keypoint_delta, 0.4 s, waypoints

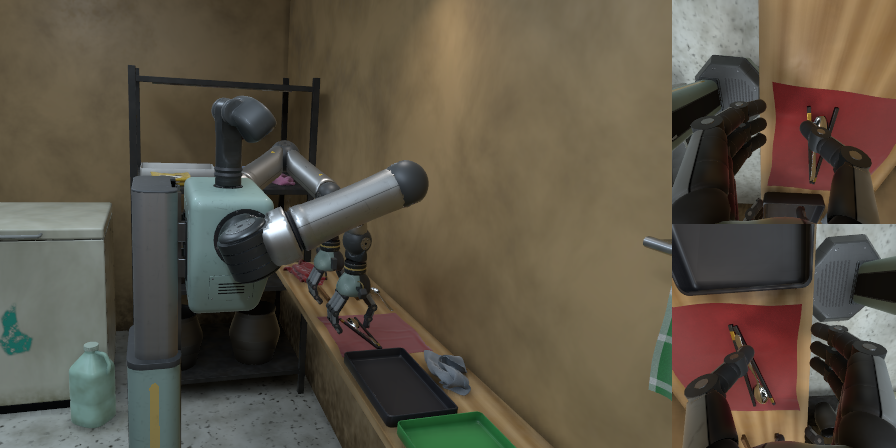R 78 611 1443, 0 100 0, -95 0 -31, 65, tips 0 -45 145, 23 39 147, 0 38 147, -23 39 146. L 11 609 1638, 0 100 0, 95 0 30, 38, tips 0 28 144, 23 -29 146, 0 -28 147, -23 -28 146. Base. Camera 691, 1 23 97, 100 -6 0

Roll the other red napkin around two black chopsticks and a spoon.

R496516491483501496515500503t500510500i500492500m500492500r500492500 L497518503497499497506500499t500501501i500502500m500502500r500502500 B500501500
